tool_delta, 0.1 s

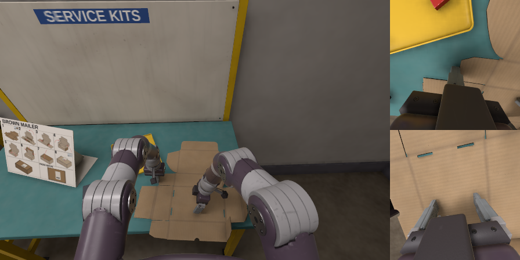R 11 870 411, -27 96 1, 4 0 100, 86. L -194 876 528, 0 100 0, 100 0 -4, 0. Base. Camera 888, 0 70 72, 100 0 0

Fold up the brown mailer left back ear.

R498500509501500500501 L501502501499499500500 B500500500
